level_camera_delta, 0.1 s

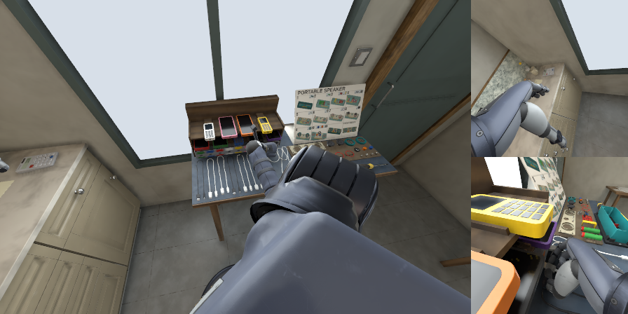R 174 674 630, -5 83 55, 99 -4 14, 4, tips 17 33 107, 18 59 108, 6 45 63, -10 43 55, -22 42 51. L -479 237 214, 0 100 0, 79 0 -61, 96, tips 15 12 123, 21 -106 124, 4 -106 125, -13 -107 122, -28 -104 102. Base. Head -53 50. Camera 691, 0 76 65, 100 0 0

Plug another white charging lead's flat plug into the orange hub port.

R500500501500500500496t502512494i502488493m500500501r500499500l500500500 L500500501 B500500500
